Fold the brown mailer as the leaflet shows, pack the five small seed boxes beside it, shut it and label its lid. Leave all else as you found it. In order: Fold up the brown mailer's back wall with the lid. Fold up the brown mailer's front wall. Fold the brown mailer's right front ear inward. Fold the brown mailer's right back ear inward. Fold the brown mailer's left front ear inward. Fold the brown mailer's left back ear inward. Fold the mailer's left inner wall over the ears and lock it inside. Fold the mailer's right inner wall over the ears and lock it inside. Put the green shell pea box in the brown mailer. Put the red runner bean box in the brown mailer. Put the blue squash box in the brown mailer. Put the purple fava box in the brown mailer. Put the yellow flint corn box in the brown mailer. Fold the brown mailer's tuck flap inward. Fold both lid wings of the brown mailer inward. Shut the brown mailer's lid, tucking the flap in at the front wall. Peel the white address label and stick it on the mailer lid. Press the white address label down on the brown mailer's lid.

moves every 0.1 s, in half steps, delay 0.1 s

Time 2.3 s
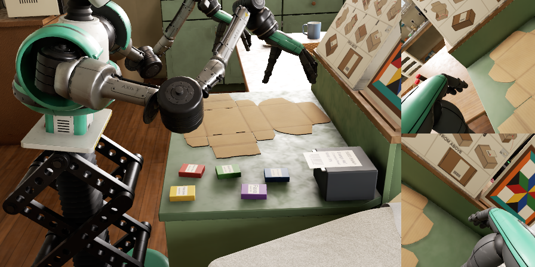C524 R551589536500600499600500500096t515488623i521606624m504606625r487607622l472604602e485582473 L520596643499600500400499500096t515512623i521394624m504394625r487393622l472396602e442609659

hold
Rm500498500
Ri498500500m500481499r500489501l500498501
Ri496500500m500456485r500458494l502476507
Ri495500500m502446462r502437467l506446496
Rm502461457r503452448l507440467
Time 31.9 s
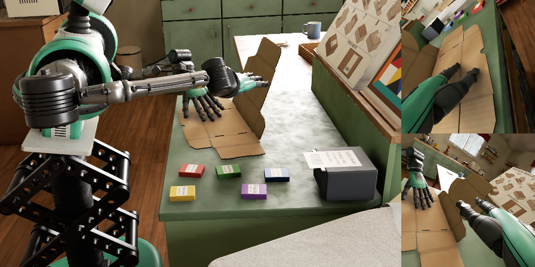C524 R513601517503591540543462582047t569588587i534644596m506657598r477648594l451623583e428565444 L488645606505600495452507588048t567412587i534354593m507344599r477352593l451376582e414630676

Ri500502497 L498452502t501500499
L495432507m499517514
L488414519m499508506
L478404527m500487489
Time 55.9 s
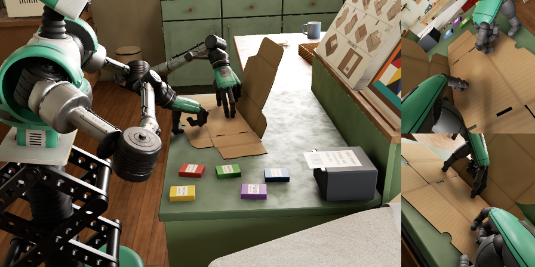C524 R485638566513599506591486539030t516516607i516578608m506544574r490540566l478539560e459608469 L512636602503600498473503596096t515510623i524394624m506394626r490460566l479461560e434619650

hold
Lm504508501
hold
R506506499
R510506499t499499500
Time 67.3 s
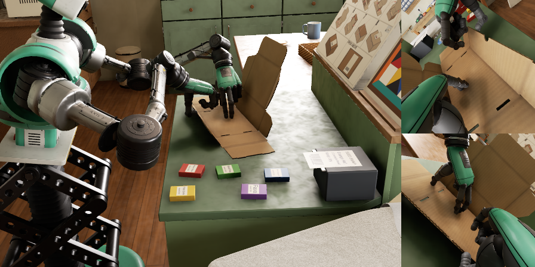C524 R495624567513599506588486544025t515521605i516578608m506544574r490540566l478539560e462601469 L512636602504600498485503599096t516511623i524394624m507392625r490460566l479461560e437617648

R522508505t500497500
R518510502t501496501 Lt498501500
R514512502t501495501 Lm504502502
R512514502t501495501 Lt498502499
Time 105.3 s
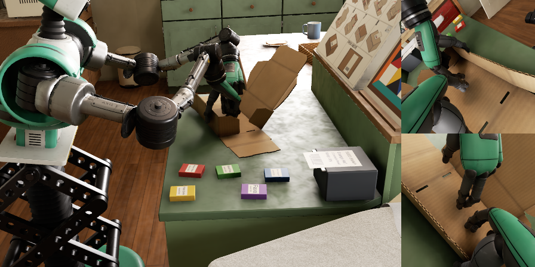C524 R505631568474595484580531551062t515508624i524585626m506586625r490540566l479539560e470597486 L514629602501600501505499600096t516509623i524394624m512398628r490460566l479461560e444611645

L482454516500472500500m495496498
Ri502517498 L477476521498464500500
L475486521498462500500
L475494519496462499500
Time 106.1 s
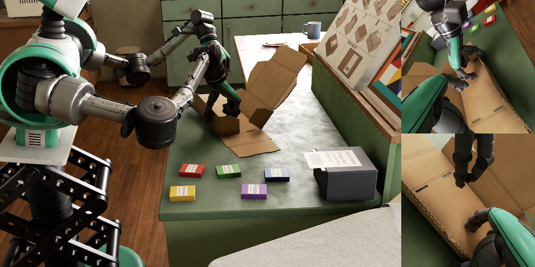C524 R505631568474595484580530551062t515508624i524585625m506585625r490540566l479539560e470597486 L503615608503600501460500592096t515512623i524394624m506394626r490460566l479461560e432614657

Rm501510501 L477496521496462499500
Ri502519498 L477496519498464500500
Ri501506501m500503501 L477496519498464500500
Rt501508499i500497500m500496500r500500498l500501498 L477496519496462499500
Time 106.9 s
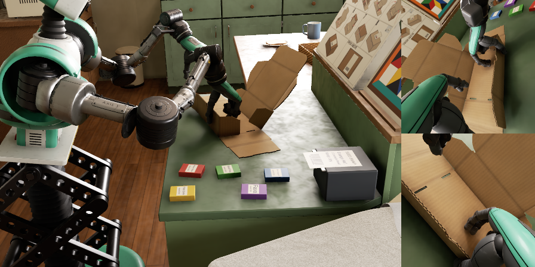C524 R506632569474595484581530551051t516513624i523581625m506578624r491540563l479539557e470597486 L491612616506600499418505557096t515512623i524394624m506394626r490460566l479461560e416618667

Rt500498500i500503500m500504500l500500498 L475494519498462500500
Rt500497501i500504501m500504501r500500497l500500498 L475494519498462500500
Rt500498500r499501498 L475494519498464500500
Rt500498500i501505501m500505501r499501500l500501500 L482496512498474500500
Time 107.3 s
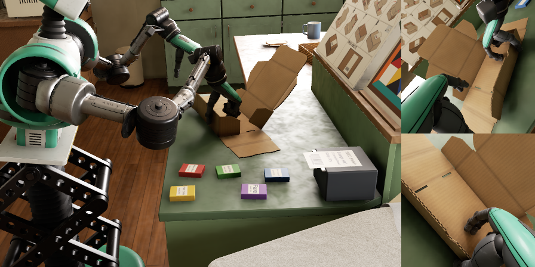C524 R506632569474595484580531551053t516510624i523577624m506579624r491540560l479540554e470597486 L485610620507600499406507532096t515512623i524394624m506394626r490460566l479461560e409617670

Ri501506501r500501502l500500502
Rt500499500r500500503
Rm500506501l500499502
Rt500499500r500500502l500499502
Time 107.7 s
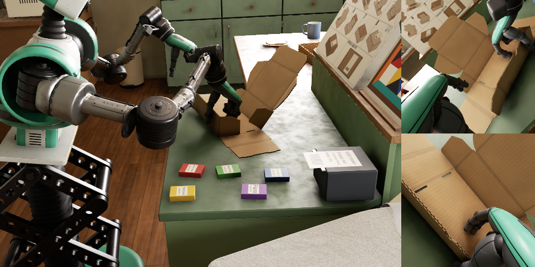C524 R506632569473595484580531551056t516507624i523577624m506579624r490541561l479540555e470597486 L483609622508600499403508521096t515512623i524394624m506394626r490460566l479461560e407617671

Rr500500502
Rl501500502 L504504501
Rt500504500i500502501m500502501r500500501 L506504501
Rr500500501
L504502501
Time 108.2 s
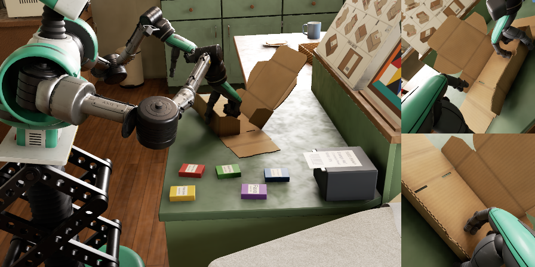C524 R506632569473595484580531551056t516507624i523577624m506579624r490541564l479540558e470597486 L483610622507600499403507521096t515512623i524394624m506394626r490460566l479461560e407617671

hold
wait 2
L504502501i498500500m500511500
Li495500500m499539491
Li493500500m499556468
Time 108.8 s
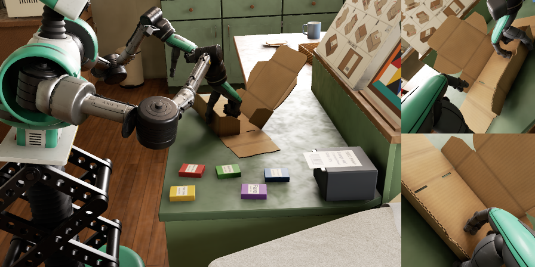C524 R506632569474595484580531551054t516508624i523577624m506579624r490541564l479540558e470597486 L483610622507600499403508521096t515512623i523394624m506397626r490460566l479461560e407617671

Li494500500m500545453
Lm501521462
Lm501505482
Lm501501494
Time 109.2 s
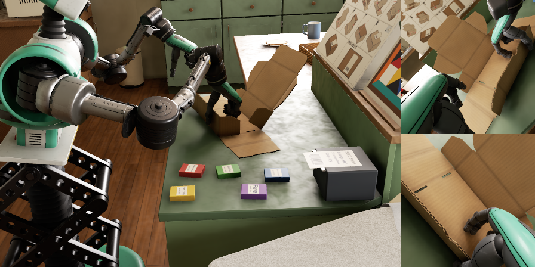C524 R506632569474595484580531551054t516508624i523577624m506579624r490541564l479540558e470597486 L483610622507600499403508521071t515512623i516395624m506456580r490460566l479461560e407617671

Lm500500498
hold
hold
hold
hold
Rr500500501
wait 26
L505508495500496502500t500498501i499502501
L507516489500492502500i499505502
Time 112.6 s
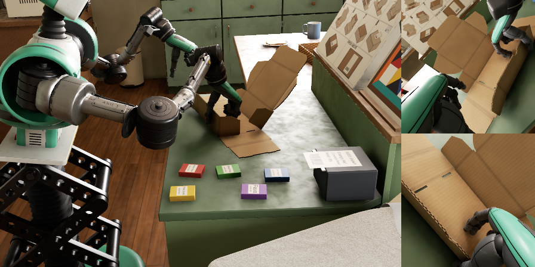C524 R506632569474595484580531551054t516508624i523577624m506579624r490541565l479540558e470597486 L483610622507600499403508521071t515512623i516394624m506457574r490460566l479461560e407617671

L510520487500492502500t500499500i500506502
L510522487500492500500t500491502i500513503m500500499r500500499l500499499
L509522489500490500500t500496501i500501500m501500500r500499500l500499500
L508520487500490502500t500495501i500501500m501500500
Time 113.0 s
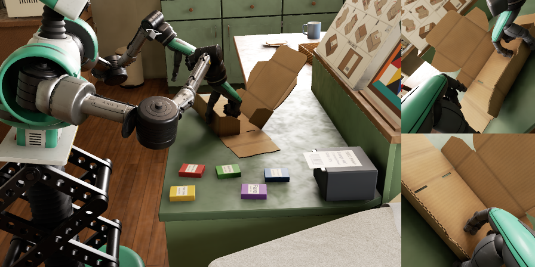C524 R506632569474595484580531551054t516508624i523577624m506579624r490541565l479540558e470597486 L484613620506600499402507516064t515508624i515403626m506457574r490460566l479461559e408618670

L508520487500492502500t501483503i501513502m500500498r500500498l500500499
L508520487502492500500t500499500i500503500m499500500r500501500l500501500
L508520487502492500500t500498498i500498498
L510520487500492502500t500501498i500494498r500500501
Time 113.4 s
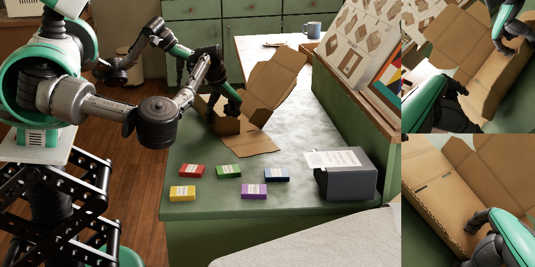C524 R506632569474595484580531551054t516508624i523577624m506578624r490541565l479540558e470597486 L485618617506600500401506509046t515496627i515412628m506457573r490460565l478461559e409620668

L510520487500492502500t500498498i500500499
L510520487500492500500i500504499
L508520487500492500500t500497496
L507522489500490502500t500495493i500505494
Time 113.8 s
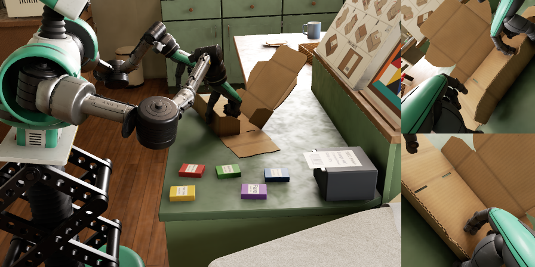C524 R506632569474595484580531551054t516508624i523577624m506578624r490541565l479540558e470597486 L486622614505600500400505504049t515497624i515409625m506457574r490460566l478461559e410622666

L509522489500490502500t500496493i500505492
L510520487500492500500t500497493i500504492
L510520487500492500500t500496493i500504493
L508520487500492502500t500493498i500506500m500500499r500500499
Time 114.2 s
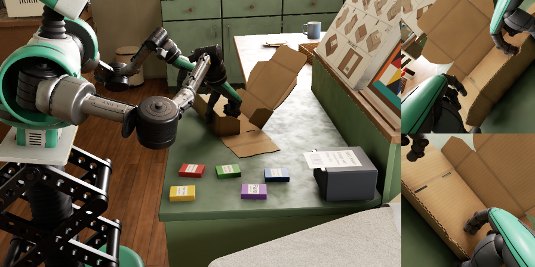C524 R506632569474595484580531551054t516508624i523576624m506578624r490541565l479540558e470597486 L488626612505600500400505497039t515491616i515416617m506457574r490460566l478461559e412624664

L507520489500492502500t500484496i501515497m501500497r500500497l501499498
L511520491500492500500t500497494i500503493m500500501r499500500l501500500
L523514507500494498500t500496498i500504498m500500501r500499500l501500500
L539504523501498494500t501489497i502510497m500500498r500499498l500499498
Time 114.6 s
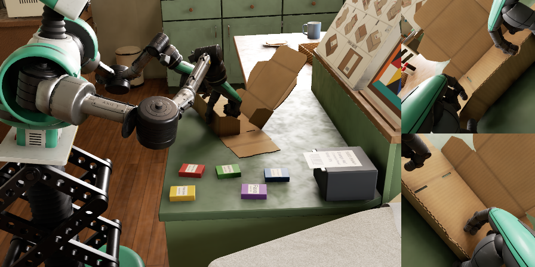C524 R506632569474595484580531551054t516508624i523577624m506579624r490541565l479540558e470597486 L489630610504600501400504491021t515479610i516428612m506457572r490460564l479461558e413625662

L549498528501500490500t500503499i499497499m500500501r500500501l500500501
L552494521502500486500t501497497i501502497m500500499r500501500l500500499
L555494511502500484500t499508498i499491498m500500502r500500502l500500502
L556494503500500486500t499507498i499494498r500500501l500500501e517496494
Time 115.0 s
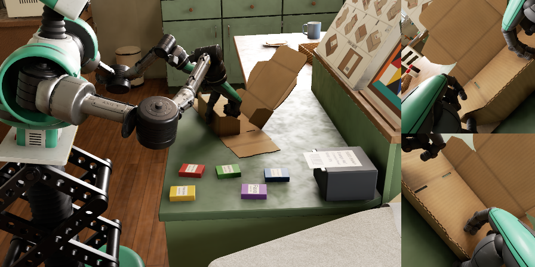C524 R506632569474595484580531551054t516508624i523577624m506579624r490541565l479540558e470597486 L498630614510599502401510490022t516480608i516428609m506457573r490460565l479461559e413625662

L557496493499500490500t499508499i499494499
L558496487
L554498475t501503499
L543500463t501501498
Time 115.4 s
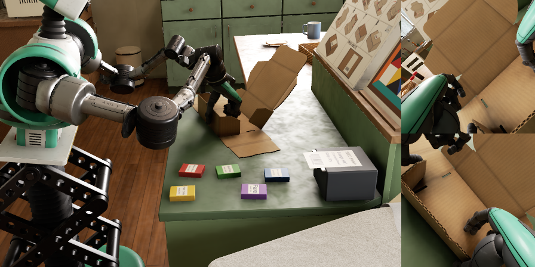C524 R506632569474595484580531551054t516508624i523577624m506579624r490541565l479540558e470597486 L509629614517598502402517490032t515486607i516422608m506457574r490460566l479461560e419624659

L530500453
L517502448t502500498
L501502444
L491502448
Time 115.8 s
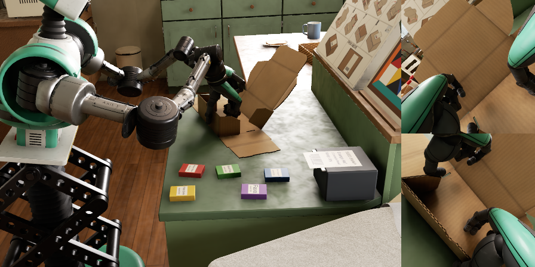C524 R506632569474595484580531551054t516508624i523576624m506578624r490541565l479540558e470597486 L516628605517599502402517490031t515486607i516422608m506457574r490460566l479461560e427625652

L490502466t501501498
L496502485
L499502496
hold
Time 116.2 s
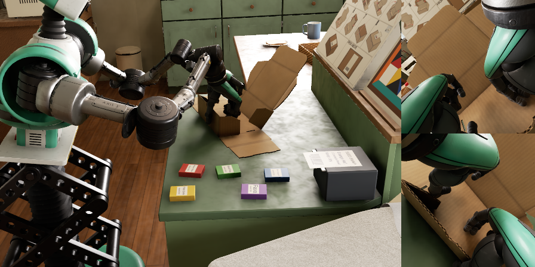C524 R506632569474595484580531551054t516508624i523576624m506578624r490541565l479540558e470597486 L514628597518598502402518490030t516484607i516422608m506457574r490460566l479461560e429626648

L499502496
Lt500502499
L501500496
L501502496
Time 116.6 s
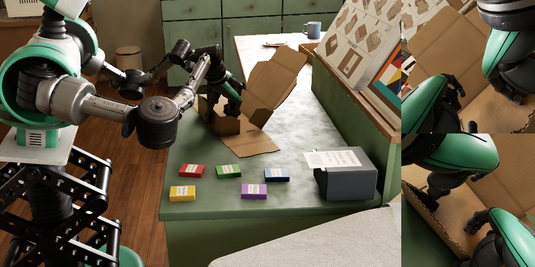C524 R506632569474595484580531551054t516508624i523576624m506578624r490541565l479540558e470597486 L513628597518598502402518490030t516484607i516422608m506457574r490460566l479461560e429626648

L499502496
hold
L500502498
L500502498
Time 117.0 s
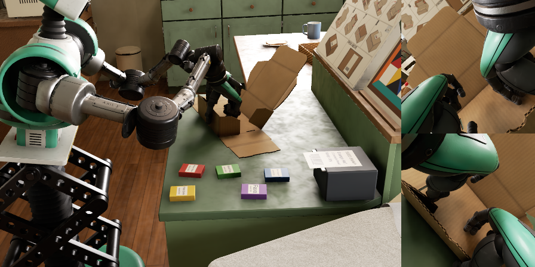C524 R506632569474595484580531551054t516508624i523576624m506578624r490541565l479540558e470597486 L513628596518598502402518490030t516484607i516422608m506457574r490460566l479461560e429627648

L499502496
L500502498
L511500509
L519500525
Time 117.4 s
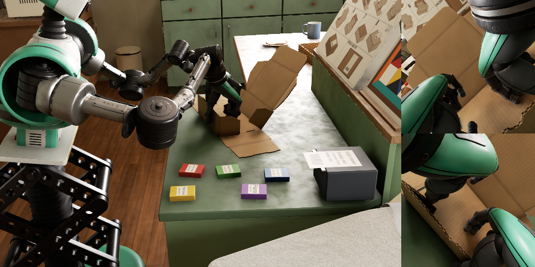C524 R506632569474595484580531551054t516508624i523576624m506578624r490541565l479540558e470597486 L512628596517598502402518490030t516484607i516422608m506457574r490460566l479461560e429627647

L522502533
L517502537
L512502536
L505500537t500501499
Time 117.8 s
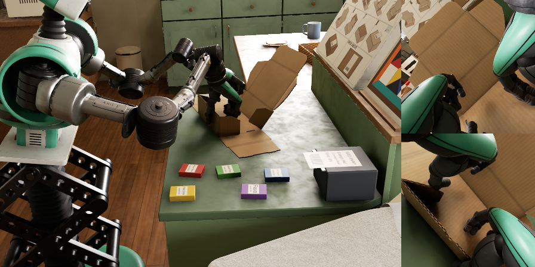C524 R506632569474595484580531551054t516508624i523576624m506578624r490541565l479540558e470597486 L515628602517598502402517490030t516484607i516422608m506457574r490460566l479461560e428626650

L499502538t499500500e482492528
L493500539t499500500
L488500549498498500500t500501500
L486500559494498497500t501500500
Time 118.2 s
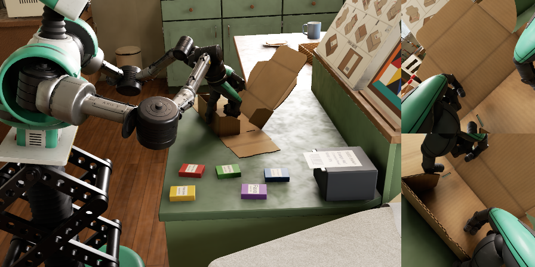C524 R506632569474595484580531551054t516508624i523576624m506578624r490541565l479540558e470597486 L515628610518598502402518490030t515484607i516422608m506457574r490460566l479461560e424624655

L493506556483498490500
L502512545474496483500
L507516537470494480500
L508518531468494480500
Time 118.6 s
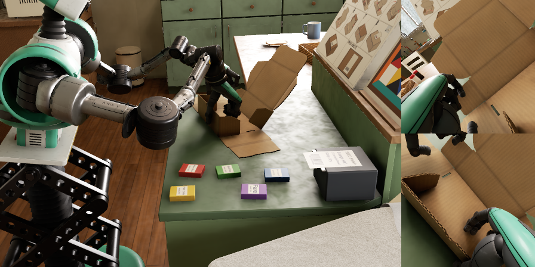C524 R506632569474595484580531551054t516508624i523577624m506578624r490541565l479540558e470597486 L513629620525597492404523486030t516484607i516422608m506457574r490460566l479461560e413625662

L508520531469496478500
L508520531469496478500
L512520532468494480500
L516522530468494480500
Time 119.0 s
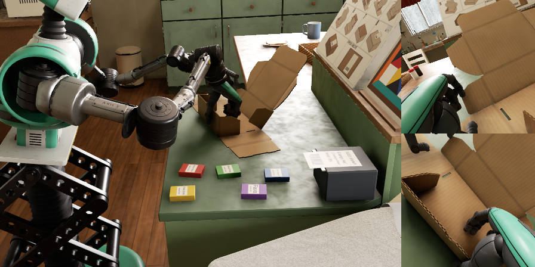C524 R506632569474595484580531551054t516508624i523577624m506578624r490541565l479540558e470597486 L515632626540587472409534476030t516484607i516422608m506457574r490460566l479461560e399629664

L533524528474494483500
L545524524479496487500
L536516515489498493500
Lt499500500
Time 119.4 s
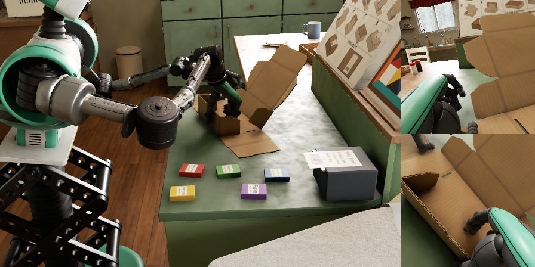C524 R506632569474595484580531551054t516509624i523577624m506579624r490541565l479540558e470597486 L521636632551575458415539466030t517485607i516422608m506457574r490460566l479461560e395632661

L506510501t497499500
hold
L506510497t496499500
L513508479
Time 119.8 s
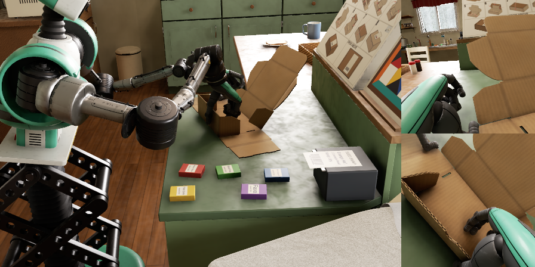C524 R506632569474595484580531551054t516509624i523577624m506579624r490541565l479540558e470597486 L522636633552573456415540465031t518485607i516422608m506457574r490460566l479461560e396633661

L520508458t495499499
L523510445
L519508446
L493506463506500501500
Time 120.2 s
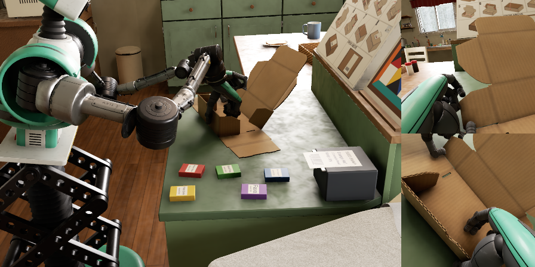C524 R506632569474595484581531551054t516508624i523576624m506578624r490541565l479540558e470597486 L526635626552574457415539465029t513483607i516422608m506457574r490460566l479461560e400635657

L463504471508500501500t501501500
L450502467514500504500
L453498460519500507500t502501500e478504499
L464496447523500507500m500501501
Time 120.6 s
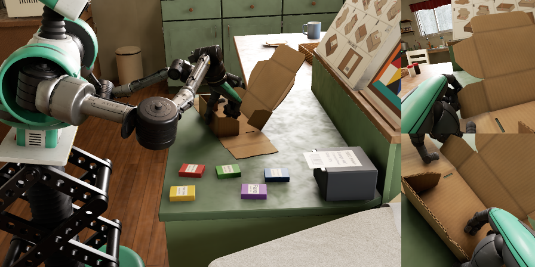C524 R506632568474595484581531550055t516506624i522575624m506577624r490541565l479540558e470597486 L518634621551577462415541467030t514484607i516422608m506456574r490460566l479461560e397637655

L478500437523500509500
L498500435521500509500
L516500440519502507500
L531506446513502506500
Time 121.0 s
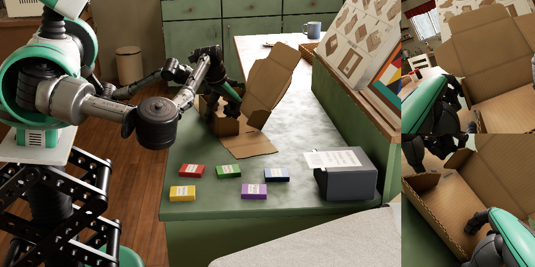C524 R506632568474595484581531550055t516506624i522575624m506577624r490541565l479540558e470597486 L514634609547584475413541473029t515484607i516422607m506457575r490460566l479461560e400639651

L538510456
L530510474t501500500
L515506490t501501500
hold
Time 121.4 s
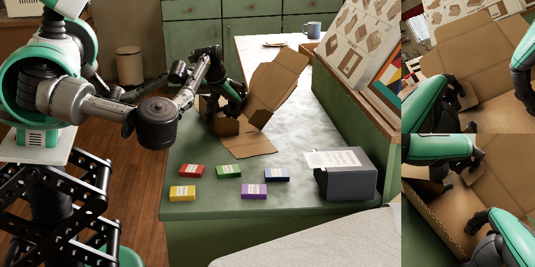C524 R506632568474595484581531550055t516506624i522575624m506577624r490541565l479540558e470597486 L520635601546586478412540476029t515484607i516422607m506457575r490460566l479461560e409640645

L506504501
hold
L506504501i500499500
L506504499
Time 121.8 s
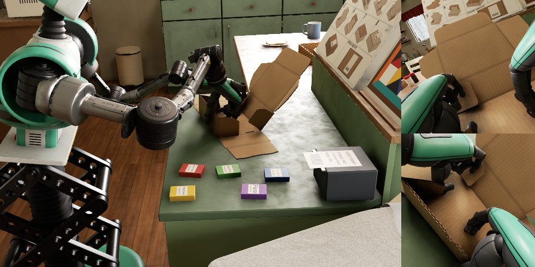C524 R506632568474595484581531550055t516506624i522575624m506577624r490541565l479540558e470597486 L521636601546586478412541476030t516485607i516422607m506457575r490460566l479461560e409640644

L508504499
hold
L506504501
L506504501
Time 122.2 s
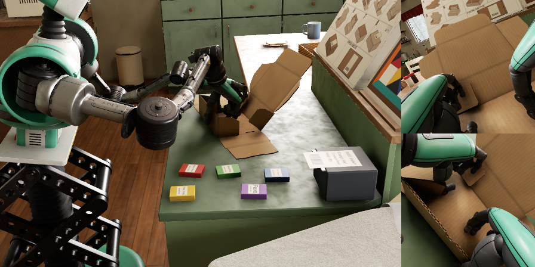C524 R506632568474595484581531550055t516506624i522575624m506577624r490541565l479540558e470597486 L521636601546586478412541476030t516485607i516422607m506457575r490460566l479461560e410640644

L508504501
L508504499
L504504501
L487498508t500499500i500499501
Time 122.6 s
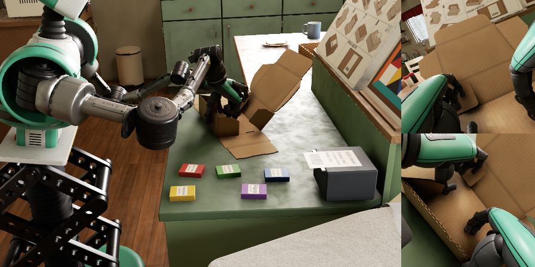C524 R506632568474595484581531550055t516506624i522575624m506577624r490541565l479540558e470597486 L522636601546586478412540476030t516485607i516422607m506457575r490460566l479461560e410640644

L472494517
L466492526
L471494535498500500500t500501500
L479498540492500497500i500501500
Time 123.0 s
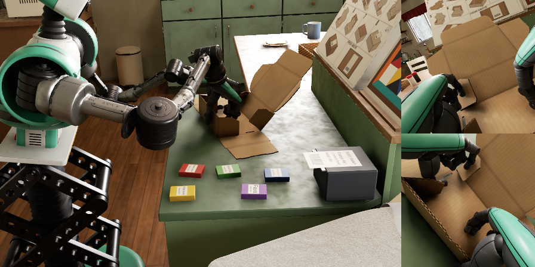C524 R506632568474595484581531550055t516506624i522575624m506577624r490541565l479540558e470597486 L516634605546586478412541476030t516484607i516421608m506457575r490460566l479461560e406640647

L482498544490500497500e459488535
L479490550492500499500i500501499
L473478553
L463456550500502500500
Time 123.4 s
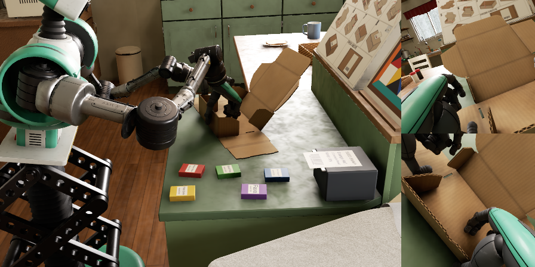C524 R506632568474595484581531550055t516506624i522575624m506577624r490541565l479540558e470597486 L511632614548584473413541473030t516485607i516422608m506457575r490460566l479461560e398638654

L458440547504508502500
L465450538508520503500
L480468528512530504500
L493484521516536504500
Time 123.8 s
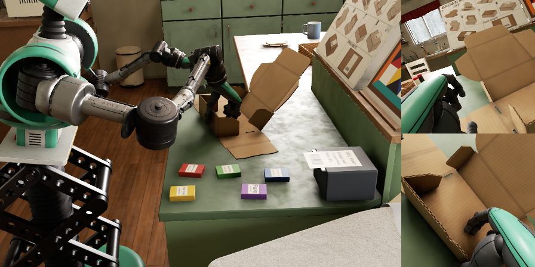C524 R506632568474595484581531550055t516506624i522575624m506577624r490541565l479540558e470597486 L503622623545585472411541483030t516485607i516422607m506457575r490460566l479461560e391629664

L499490520516536504500
L502494518514536504500
L504496517514536504500
L504498515514536504500
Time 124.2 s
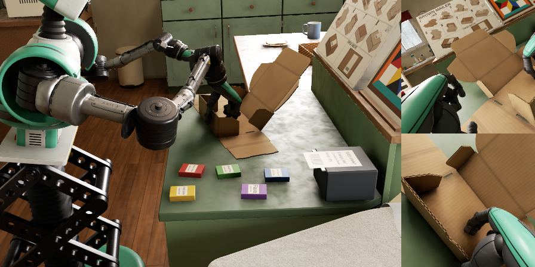C524 R506632568474595484581531550055t516506624i522575624m506577624r490541565l479540558e470597486 L502619627535589471409540511030t516485607i516422607m506457575r490460566l479461560e390617674

L504498515514536504500
L504500515513536506500
L506500515514536504500
L506502515516536504500
